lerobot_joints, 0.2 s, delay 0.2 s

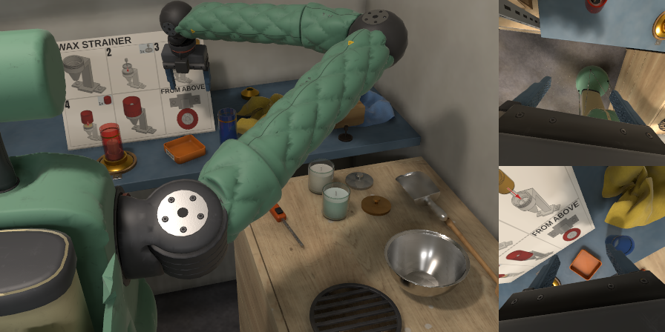R joints 117 51 -110 111 -89 80 -107, 769 -251 172, 25 -6 -97, -25 -97 -1, 87. L joints 131 68 -98 136 123 -100 70, 459 280 301, 0 0 -100, 0 -100 0, 110. Torso joints 605. Base. Camera -597 -292 829, 82 -7 -56, -10 -99 -4
{"right_j1.pos": 116.9, "right_j2.pos": 50.6, "right_j3.pos": -110.2, "right_j4.pos": 111.2, "right_j5.pos": -88.5, "right_j6.pos": 79.9, "right_j7.pos": -106.7, "right_grip.pos": 79, "left_j1.pos": 131.1, "left_j2.pos": 67.6, "left_j3.pos": -97.5, "left_j4.pos": 136.1, "left_j5.pos": 122.6, "left_j6.pos": -99.6, "left_j7.pos": 70.2, "left_grip.pos": 100, "t1.pos": 605.0, "forward.pos": 0.0, "left.pos": 0.0, "turn_left.pos": 0.0}

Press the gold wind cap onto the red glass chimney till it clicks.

{"right_j1.pos": 115.1, "right_j2.pos": 54.2, "right_j3.pos": -110.6, "right_j4.pos": 101.8, "right_j5.pos": -85.6, "right_j6.pos": 80.4, "right_j7.pos": -124.1, "right_grip.pos": 79, "left_j1.pos": 131.1, "left_j2.pos": 67.6, "left_j3.pos": -97.5, "left_j4.pos": 136.0, "left_j5.pos": 122.7, "left_j6.pos": -99.6, "left_j7.pos": 70.2, "left_grip.pos": 100, "t1.pos": 604.3, "forward.pos": 0.0, "left.pos": 0.0, "turn_left.pos": 0.0}
